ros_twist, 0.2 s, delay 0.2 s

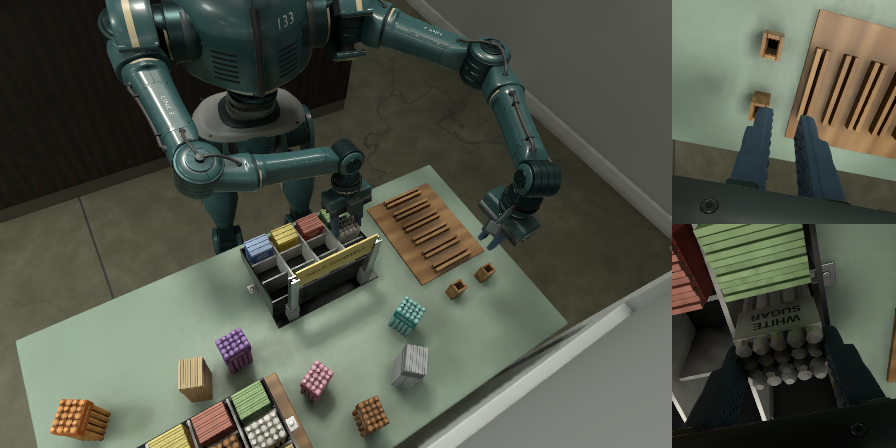R 380 149 105, 23 5 -97, -21 98 0, 53. L 559 400 222, 0 0 -100, -98 -21 0, 18. Base. Camera 865 -137 957, -49 26 -83, 32 94 10

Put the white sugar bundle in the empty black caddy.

right_twist: {linear: {x: 0.002, y: -0.001, z: 0.030}, angular: {x: 0.00, y: 0.00, z: 0.00}}
right_gripper: {position: 0.068}
left_twist: {linear: {x: 0.045, y: -0.138, z: -0.052}, angular: {x: 0.00, y: 0.00, z: 0.30}}
left_gripper: {position: 0.056}
cmd_vel: {linear: {x: 0.000, y: 0.000}, angular: {z: 0.00}}
